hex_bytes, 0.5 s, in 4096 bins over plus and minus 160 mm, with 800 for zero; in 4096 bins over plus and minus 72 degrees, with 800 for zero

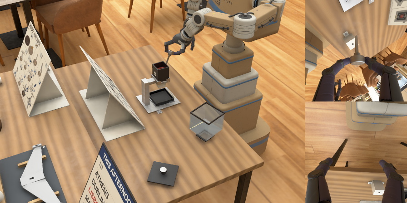R 181 1090 1909, -17 98 -9, 46 0 -89, 120, tips 0 -69 146, 0 68 146. L 85 999 1658, -43 82 38, -90 -43 -10, 30, tips 0 27 146, 0 -20 146. Base. Camera 1171, -1 63 78, 100 1 0

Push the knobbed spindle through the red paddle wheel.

8008008008008008000B980080080080080080099B6736217DDA03B89E0E800800800800800800800800800
